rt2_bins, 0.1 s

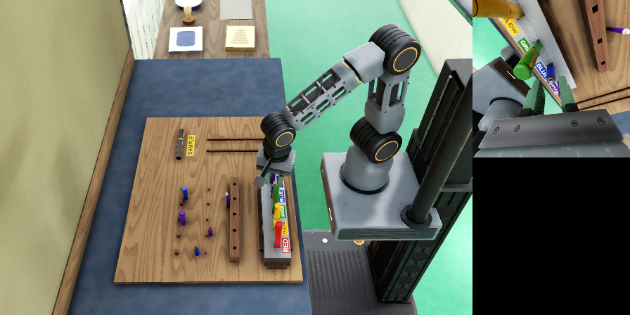R 364 123 134, -1 -1 -100, 95 -30 0, 27. Base. Camera 466 934 1088, 0 -68 -73, -100 0 -1

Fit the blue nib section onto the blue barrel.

0 135 134 140 128 128 134 182 128 128 128
